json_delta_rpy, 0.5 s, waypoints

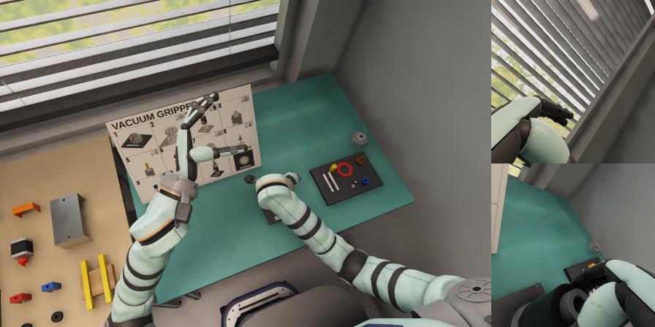R 436 -124 119, 0 1 -100, 40 -92 -1, 50, tips 13 6 105, 18 68 106, 3 68 105. L 447 48 540, 15 -98 12, -93 -19 -31, 81, tips 13 10 103, 18 -89 104, 3 -89 105. Base. Camera 182 134 953, 40 -19 -90, -35 -93 4

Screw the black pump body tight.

{"right": {"position": {"x": -0.7, "y": -0.1, "z": -0.6}, "rotation": {"roll": -0.5, "pitch": 0.0, "yaw": -1.8}, "grip": 0.43, "thumb": {"thumb_x": 0.6, "thumb_y": 12.6, "thumb_z": -1.0}, "index": {"index_x": -0.6, "index_y": -6.5, "index_z": -0.7}, "middle": {"middle_x": 0.1, "middle_y": -2.5, "middle_z": -0.3}}, "left": {"position": {"x": -0.1, "y": -1.0, "z": -0.2}, "rotation": {"roll": 0.1, "pitch": 0.0, "yaw": 0.1}}, "base": {"forward": -0.4, "left": 0.1, "turn_left": 0.0}}
